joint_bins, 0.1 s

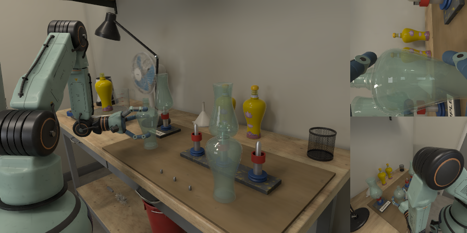R joints -49 39 133 83 -95 -154, 403 124 133, 83 -56 -1, 26 40 -88, 105, tips 0 -60 147, 54 31 146, -51 30 147. Torso joints 288. Base. Camera -73 -681 419, 59 75 -29, 77 -63 -7

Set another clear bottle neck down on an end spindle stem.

128 128 128 128 128 128 149 128 135 128 119 123 127 137 122 128 128 128 128 128
